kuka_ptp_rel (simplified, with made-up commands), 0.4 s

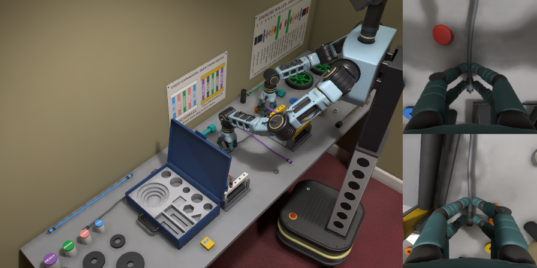R joints 40 12 -68 68 43 -76 43, 453 -39 38, 0 5 -100, 99 13 0, 2, tips 18 -7 132, 19 11 132, -19 12 131, -19 -12 131. L joints 34 41 -52 67 58 -71 7, 488 327 38, 0 -5 -100, -98 17 0, 2, tips 19 8 133, 19 -10 132, -19 -12 131, -19 12 131. Torso joints 817. Base. Camera -157 1577 1447, 39 -62 -68, -84 -54 0

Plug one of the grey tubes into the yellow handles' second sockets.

R: PTP_REL {A1 -1.26, A2 5.00, A3 2.78, A4 10.77, A5 0.30, A6 -1.75, A7 4.01}
R: GRIP(0.0)
L: PTP_REL {A1 -4.76, A2 7.74, A3 6.89, A4 12.74, A5 8.33, A6 0.27, A7 4.85}
L: GRIP(0.0)
